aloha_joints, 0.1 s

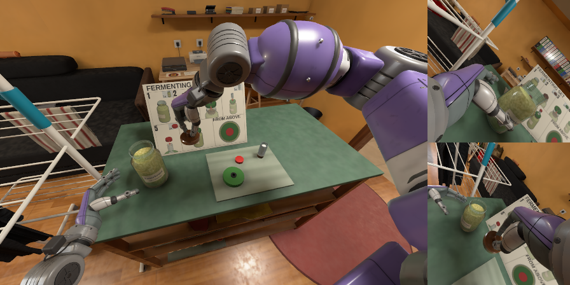R joints 121 51 -83 123 -107 70 -135, 476 -88 234, -1 0 -100, 86 51 -1, 4, tips 15 35 124, 15 62 125, 7 45 63, -10 42 56. L joints 11 27 -6 118 42 -15 67, 487 138 92, 50 -85 -14, -86 -51 0, 96, tips 15 12 123, 21 -106 124, 4 -106 125, -13 -107 122. Torso joints 428. Base. Head -23 44. Camera 163 -31 493, 66 -27 -70, -38 -92 0
[0.190, 0.467, -0.112, 2.067, 0.727, -0.264, 1.178, 1.00, 0.015, 0.012, 0.123, 0.021, -0.106, 0.124, 0.004, -0.106, 0.125, -0.013, -0.107, 0.122, 2.105, 0.890, -1.453, 2.149, -1.871, 1.225, -2.352, 0.04, 0.015, 0.035, 0.124, 0.015, 0.062, 0.125, 0.007, 0.045, 0.063, -0.010, 0.042, 0.056, 0.428, 0.000, 0.000, 0.000, -0.395, 0.775]

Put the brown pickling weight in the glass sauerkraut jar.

[0.189, 0.471, -0.115, 2.063, 0.730, -0.258, 1.177, 1.00, 0.015, 0.012, 0.123, 0.021, -0.106, 0.124, 0.004, -0.106, 0.125, -0.013, -0.107, 0.122, 2.107, 0.678, -1.453, 2.007, -1.910, 1.241, -2.310, 0.00, 0.016, 0.048, 0.120, 0.017, 0.050, 0.121, 0.007, 0.045, 0.063, -0.010, 0.042, 0.056, 0.428, 0.000, 0.000, 0.000, -0.393, 0.773]
